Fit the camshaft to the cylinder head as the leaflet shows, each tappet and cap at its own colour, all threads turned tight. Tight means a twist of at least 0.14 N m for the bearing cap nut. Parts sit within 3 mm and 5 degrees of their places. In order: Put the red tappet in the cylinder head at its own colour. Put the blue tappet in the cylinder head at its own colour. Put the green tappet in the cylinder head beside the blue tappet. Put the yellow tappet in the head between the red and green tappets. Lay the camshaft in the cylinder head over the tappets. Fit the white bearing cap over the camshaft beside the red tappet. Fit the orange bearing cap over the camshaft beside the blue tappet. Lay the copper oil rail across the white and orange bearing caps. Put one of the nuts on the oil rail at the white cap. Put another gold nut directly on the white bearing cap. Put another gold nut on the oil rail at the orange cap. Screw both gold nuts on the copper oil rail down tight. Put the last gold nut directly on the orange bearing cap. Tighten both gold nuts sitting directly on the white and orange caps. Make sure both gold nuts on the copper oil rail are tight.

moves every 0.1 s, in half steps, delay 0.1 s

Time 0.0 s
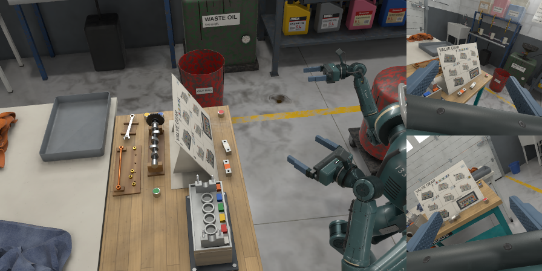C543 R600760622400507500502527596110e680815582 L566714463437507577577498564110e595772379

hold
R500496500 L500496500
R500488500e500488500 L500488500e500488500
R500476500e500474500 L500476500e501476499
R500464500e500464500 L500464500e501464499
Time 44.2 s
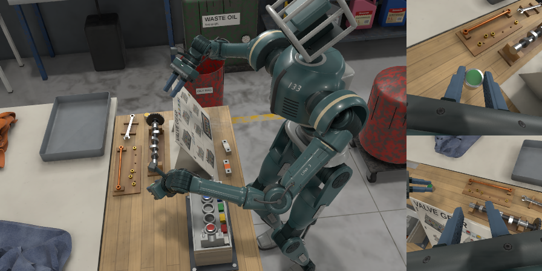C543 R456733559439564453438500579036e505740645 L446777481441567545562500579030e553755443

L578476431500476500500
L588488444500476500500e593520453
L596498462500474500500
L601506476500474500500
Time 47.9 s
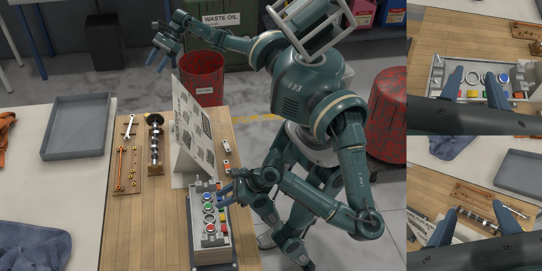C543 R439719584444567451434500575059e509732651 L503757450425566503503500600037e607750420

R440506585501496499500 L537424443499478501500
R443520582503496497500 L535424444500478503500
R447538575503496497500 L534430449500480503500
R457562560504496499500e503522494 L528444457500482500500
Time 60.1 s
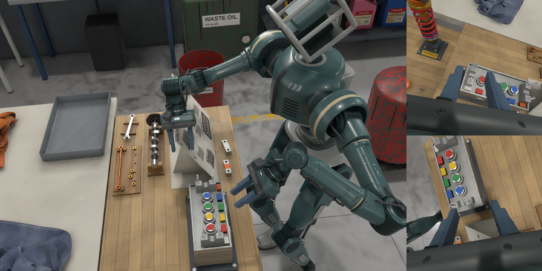C543 R470742497510591460401510498052e480732580 L515733432425565484479500598037e617732414

R444502595514496498500e482458577
R445502593513494496500e488458575
R447502592513496496500e494462566
R445502593514496498500e497462558
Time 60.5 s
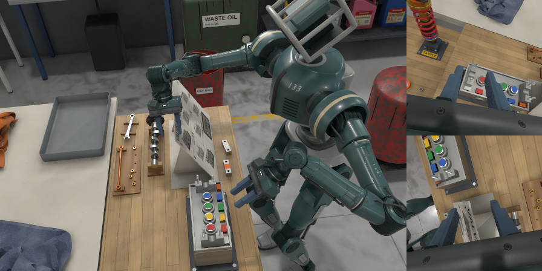C543 R459743518513594469401513496052e478723596 L515733432425565484479500598037e617731414

R445500593514496498500e500462552
R444500595513496496500e502458548
R444502595513496496500e504458545
R445504596514496498500e505464537
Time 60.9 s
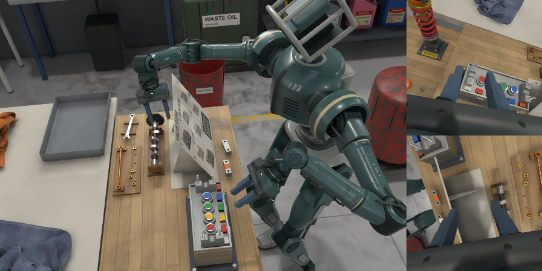C543 R448743536517596478401516494052e478717605 L515733432425565484479500598037e617731414

R448514591516494496500e504472527
R448526588516494496500e504478518 Le500498500
R451548582514496498500
R460568571514496498500
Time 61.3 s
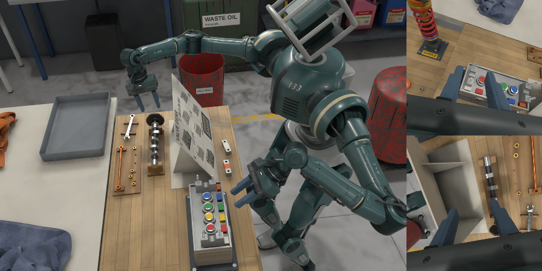C543 R438747556520597488402519492052e479710611 L515733432425565484480500598037e618731414

R469584557514496498500
R473588545514496500500
R479576533511496500500
R485558525508496500500
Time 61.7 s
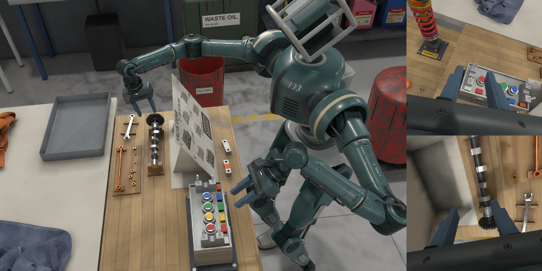C543 R431766568522598500403522491052e479716611 L515733432425565484479500598037e618731414

R493534513
R498510504503500500500
R500500500
hold
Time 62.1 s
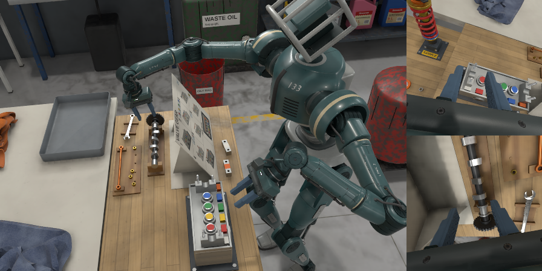C543 R430770570522597502403523491052e479718611 L515733432425565484479500598037e617731414

hold
hold
Re500488503
Re500478503
Re499468501
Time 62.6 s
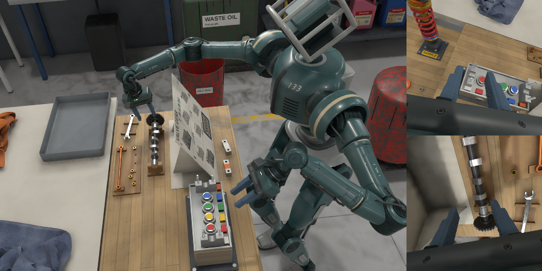C543 R430771570522597502403522491052e479716611 L515733432425565484479500598037e617731414

Re499466501
Re499468499 Le500502500
Re500464494
Re502464493
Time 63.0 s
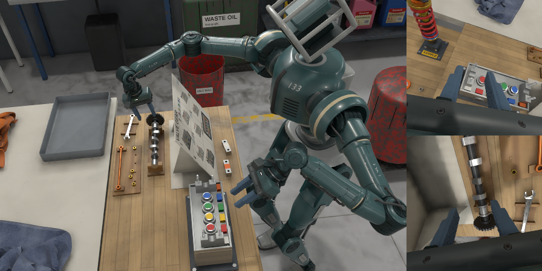C543 R430771570522597502403522491052e479708610 L515733432425565484479500598037e617731414

Re502468493
Re502468490
Re502466487
Re502472487
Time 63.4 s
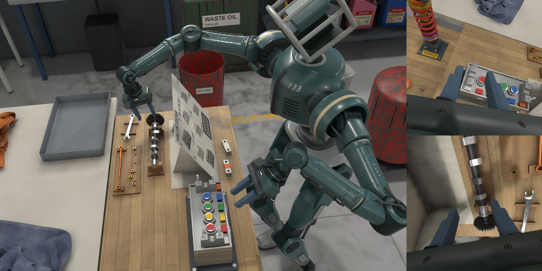C543 R430771570522597502403522491052e479703608 L515733432425565484479500598037e617731414

Re502470484
R499500501e502472482
R499498501e503480489
Re502492496
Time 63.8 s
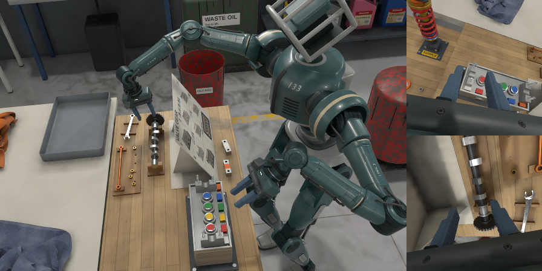C543 R430771570522597502403522491052e479696605 L515733432425565484479500598037e617731414

hold
hold
hold
R504522502500500500484
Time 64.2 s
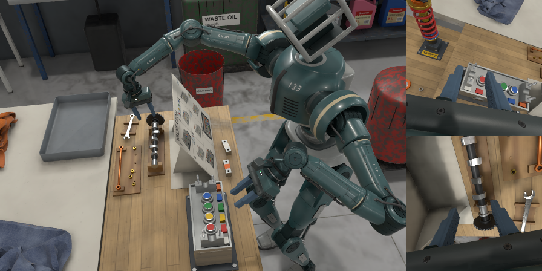C543 R430770570522597502403522491052e480695605 L515733432425565484479500598037e617731414

R506546503e495532510
R506564503e495548513
R507568502e494554511
R507568502e498550510
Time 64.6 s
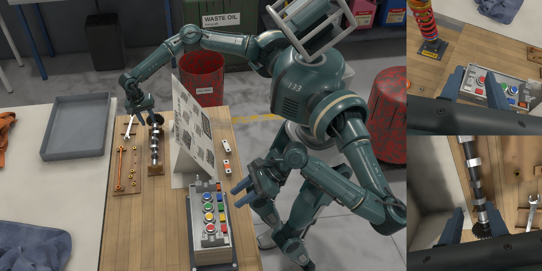C543 R431781571522597502403523491036e479701606 L515733432425565484479500598037e617731414

R508568503
R507562502
R507556502500502500500
R506544500
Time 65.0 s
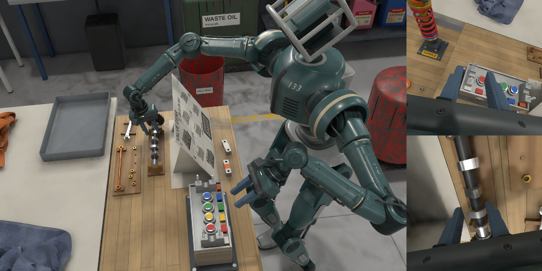C543 R432795571522597502403523491036e478711607 L515733432425565484479500598037e618731414

R506534500
R506530500
R507528502
R504516502
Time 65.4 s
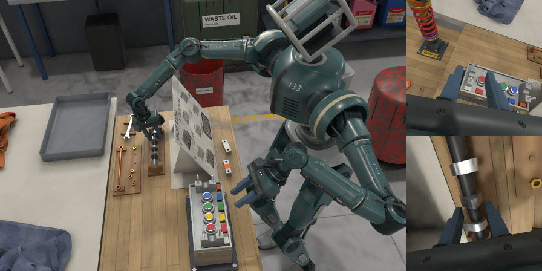C543 R434803571522597502403523492036e478716605 L515733432425565484479500598037e618731414

hold
R500500500
hold
R500500500500500500464
hold
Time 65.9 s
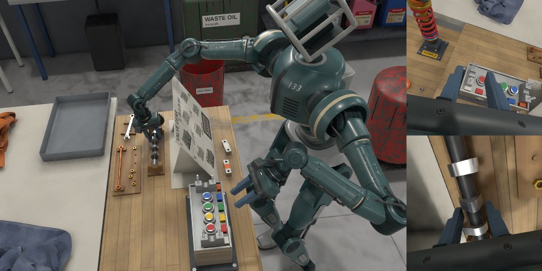C543 R434804571522597502403523492036e478716606 L515733432425565484479500598037e618731414

hold
hold
hold
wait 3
R500484500
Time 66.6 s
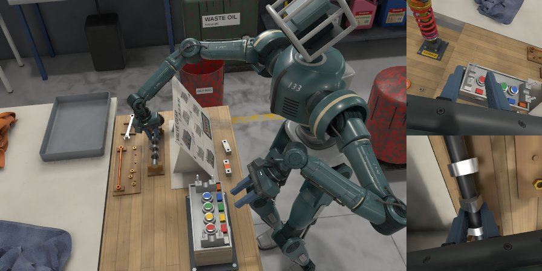C543 R434804571522597502403522492020e478716606 L515733432425565484479500598037e618731414

R500468500
R499448499
R497434494
R492408474500502500500
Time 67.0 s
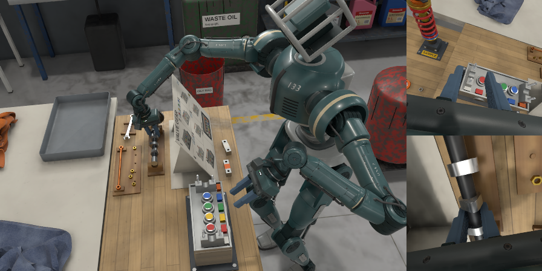C543 R434798571523597502403523492020e478714607 L514733432425565484479500598037e618731414

R487394454500504500500
R483390439499506501500
R483394439500506500500
R485394440500506500500
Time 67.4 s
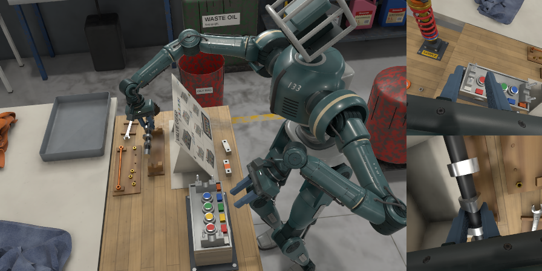C543 R431778562523597501403523495020e478706604 L514733432425565484479500598037e618731414

R489394442501506501500e500462445
R494398442501506501500e506462445
R500402445500510500500e507462446
R504424458500520500500e508472468
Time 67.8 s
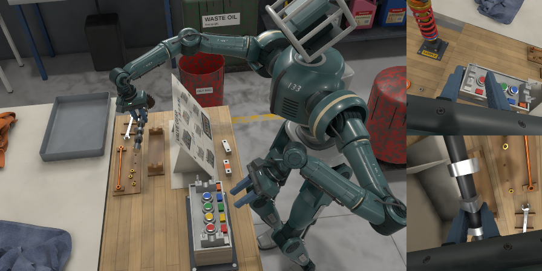C543 R429756548523597499403523502020e478696590 L514733432425565484479500598037e617731414

R506448472500532500500e506480489
R508462482500538500500e506480503
R508462482500536500500e506480503
R509460480500536500500e504478502
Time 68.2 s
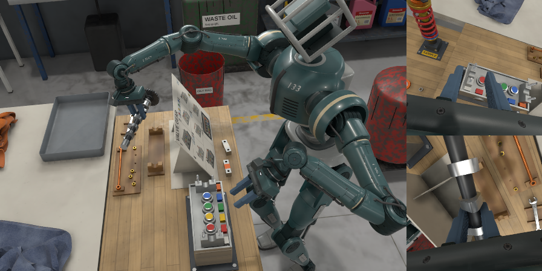C543 R430747543522597493407523527020e479692590 L514733432425565484479500598037e617731414

R510460479500536500500e506478503
R510460479501536501500e507478504
R512462481501536499500e508480503
R513460479500536500500e508476506
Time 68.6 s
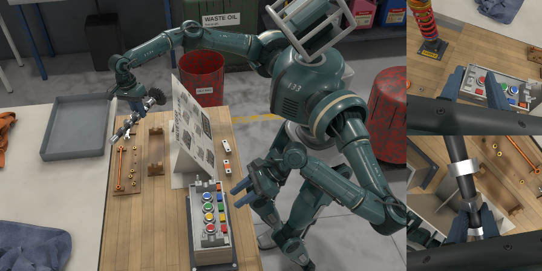C543 R431742538519598489416522550020e480689591 L514733432425565484479500598037e617731414

R513462482500536500500e508476509
R513462482500536500500e510476507
R513464482500536500500e510476505
R513464482500536500500e510476505
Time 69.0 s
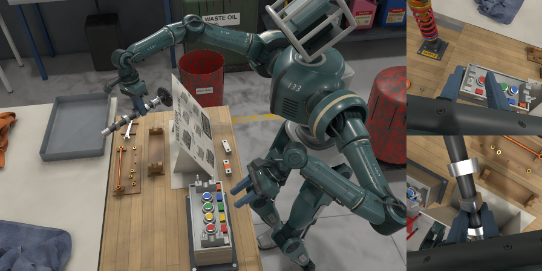C543 R434736534515597483434522571020e482685592 L514733432425565484479500598037e617731414

R513466482500538500500e510478507
R513470485501538499500e510480505
R513470485499536499500e511476506
R513474488500536500500e511476506
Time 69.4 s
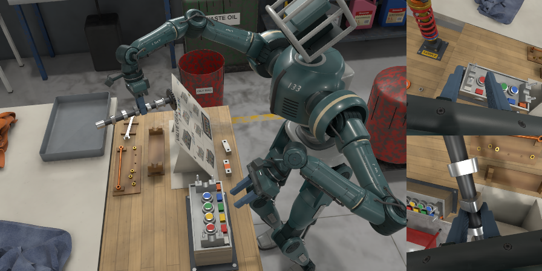C543 R436731530510598480457522588020e484680594 L514733432425565484479500598037e617731414

R516474488500536500500e511476506
R533478480500532500500e514474506
R552482470500526500500e515472507
R562498472501518499500e514476509
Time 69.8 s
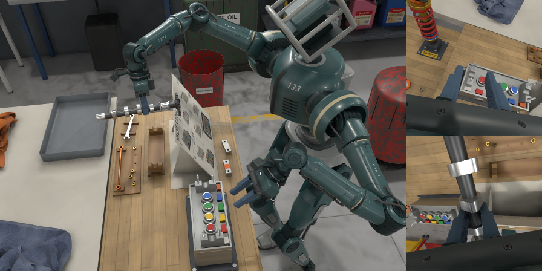C543 R441728526504597478481522596020e486675596 L514733432425565484479500598037e617731414

R557512482499512499500e510482513
R533512494499506499500
R510498502
hold
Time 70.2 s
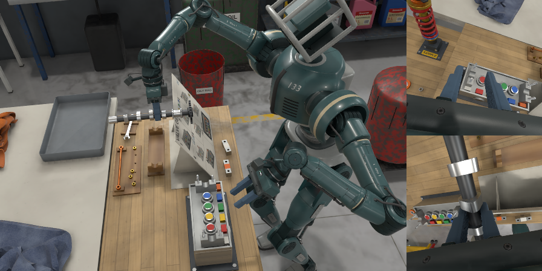C543 R450731522502597478490523597020e488671598 L514733432425565484479500598037e618731414

hold
hold
R503490500500502500500
B499501500
B497506500
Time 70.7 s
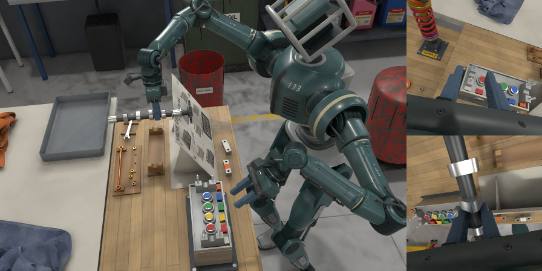C543 R450731522502597478490523597020e488671598 L514733432425565484479500598037e618731414

B494513500
B491519500
B488525499
B486529499
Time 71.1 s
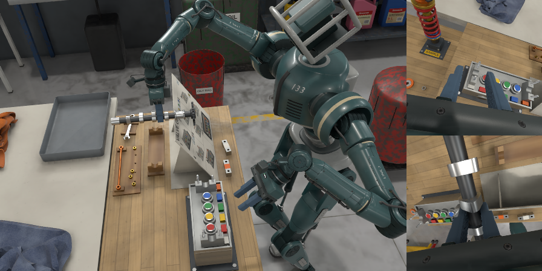C543 R454731519502597478490523597020e492671594 L518733428425565484479500598037e622731410

B484532499
B483534499
B483535499
B484534500
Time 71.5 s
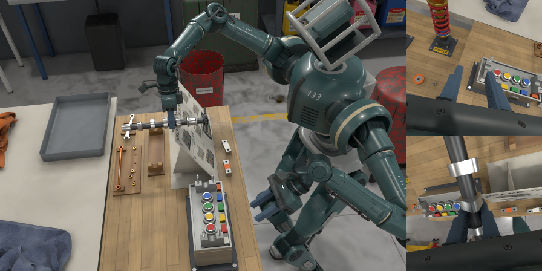C543 R467731508502597478490522597020e507671582 L531733417425565484480500598037e636731398

B486531500
B487527499
B489523499
B491517499
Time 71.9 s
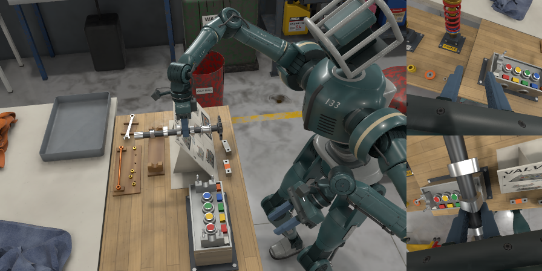C543 R477731499502597478491522597020e515671575 L541733409425565485480500598037e644731390

B495511500
hold
hold
R500492503
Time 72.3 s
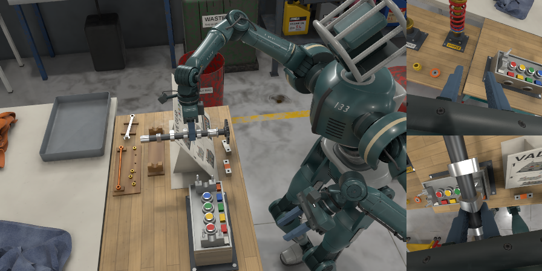C543 R482731495502597478491522597020e520671571 L545733405425565485480500598037e648731386

hold
hold
hold
hold
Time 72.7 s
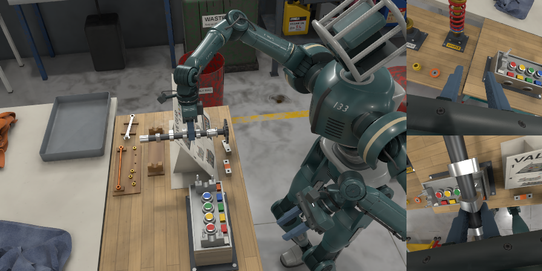C543 R481731496502597478491522597020e520671571 L545733405425565485480500598037e648731387

hold
R493488479500510500500
R486486456500522500500
R479484437500530500500
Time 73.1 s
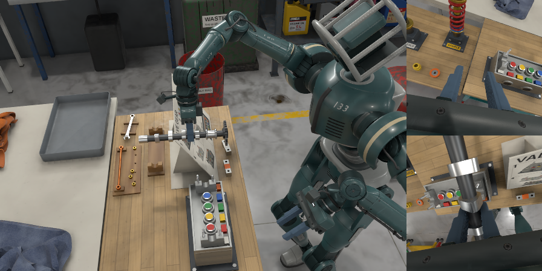C543 R479730491500597478499522597020e520671566 L545733405425565485480500598037e648731387

R476482431500534500500
R481480430499536501500
R489480433499536501500
R499478432499536501500
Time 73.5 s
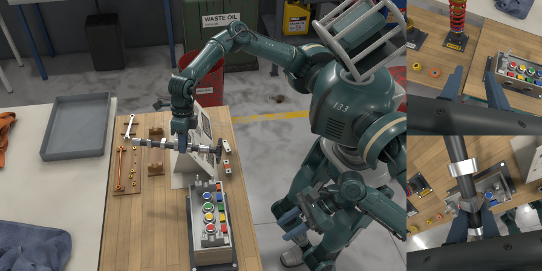C543 R475729478495598479522522595020e520672553 L545733405425565485480500598037e648731387

R509478431500536500500
R519478433500536500500e519512435
R527478436499536501500e520510443
R533490444497534500500e523504451
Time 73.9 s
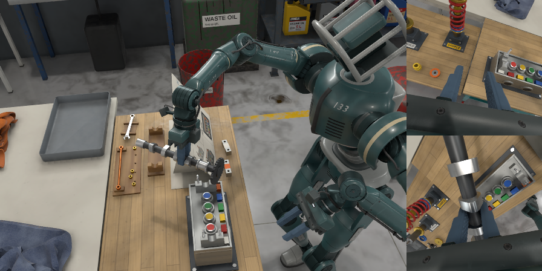C543 R477726463489598481547522585020e524674537 L545733405425565485480500598037e648731387

R535504453497534500500e524500458
R531520465500534500500e515506469
R526530475500536500500e508510479
R523540484499536499500e500514486
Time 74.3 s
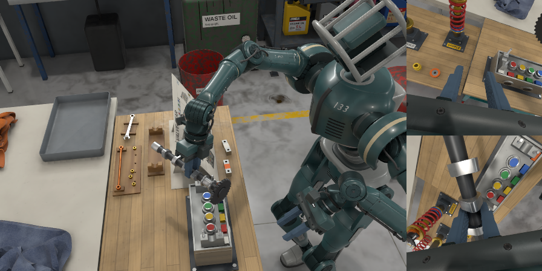C543 R483730453484598485569522569020e528676528 L545733405425565485480500598037e648731387

R523548489497536500500e494516494
R521554493499534501500
R523562495500534500500
R521564496500536500500e495528486
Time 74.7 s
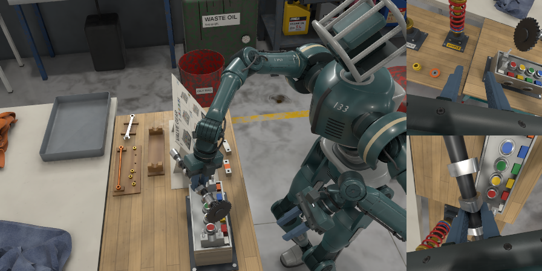C543 R488745450480597490587522545020e528681524 L545733405425565485480500598037e648731387

R523564495500536500500
R521562496497534500500
R521560496497532500500e495532486
R520548498500528500500
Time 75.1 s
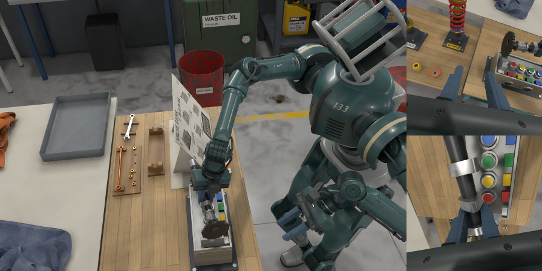C543 R491759449478597495595522523020e527686521 L545733405425565485480500598037e648731387

R514534498500522500500
R509512497499512501500
R504498502
hold
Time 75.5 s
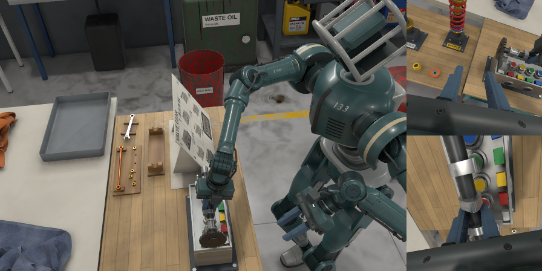C543 R493767449478597498597522509020e527692518 L545733405425565485480500598037e648731387

hold
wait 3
R503488500
hold
R503488500
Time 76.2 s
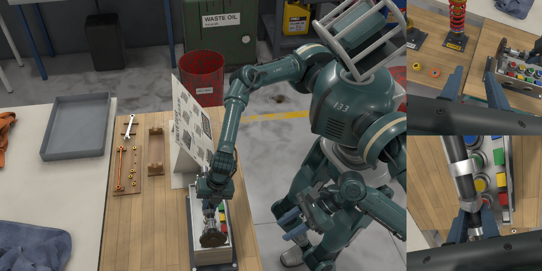C543 R493767449478597498597522510020e527691518 L545733405425565485480500598037e648731387

hold
hold
hold
R500508500
R499526499497502500500e490526498
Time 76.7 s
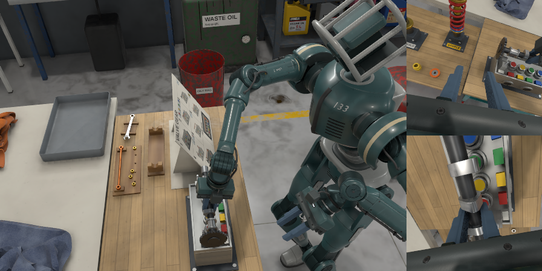C543 R493768449478597498597522510020e527692518 L545733405425565485480500598037e648731387

R501532499e487534501
R500524500e493520501
R501520501499500501500
R503522500
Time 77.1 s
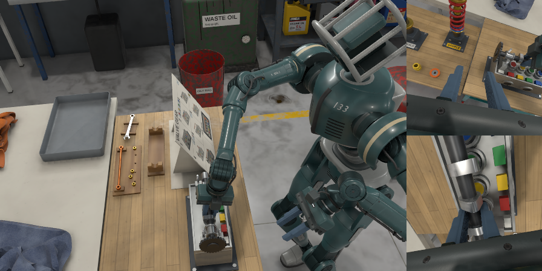C543 R493776449478597498597522509020e526698518 L545733405425565485480500598037e648731387

R504524499
R500520500
R501510501e496512501
Re496504504
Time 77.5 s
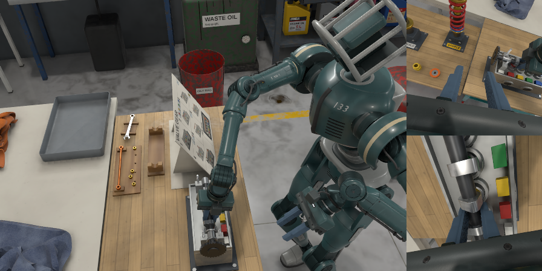C543 R493782448478597498597522509020e526701517 L545733405425565485480500598037e648731387

hold
hold
R501502501500500500510
hold
R503504500
